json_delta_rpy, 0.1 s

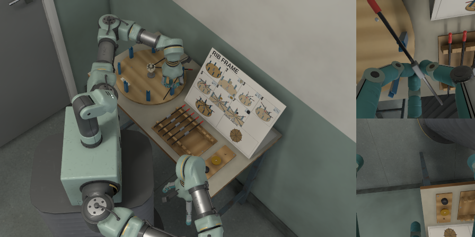R 327 -131 225, 0 0 -100, 0 100 0, 142, tips 0 -82 147, 71 41 147, -71 41 147. L 327 465 125, 0 -1 -100, 86 -52 0, 6, tips 0 14 146, 7 -6 144, -7 -6 144. Base. Camera 189 -698 1592, 9 55 -83, 100 -9 4

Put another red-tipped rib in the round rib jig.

{"left": {"position": {"x": -7.8, "y": 26.5, "z": 0.5}, "rotation": {"roll": 0.2, "pitch": 0.2, "yaw": 3.3}, "grip": 0.00}}
